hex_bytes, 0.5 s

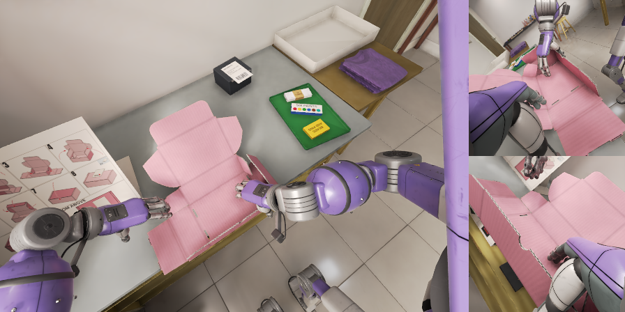R 26 635 188, 4 100 2, -82 2 57, 96, tips 16 -7 124, 21 106 124, 4 111 125, -12 106 121. L -259 557 114, -1 100 2, -84 0 -54, 96, tips 16 12 123, 21 -106 124, 4 -106 125, -13 -107 122. Base. Camera 1453, -5 87 49, 100 6 0

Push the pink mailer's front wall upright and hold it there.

8008008008008008000008008008008008008008057D38028008008004ECA43A8F80583C817002800800800800800800800800800800800800800800800
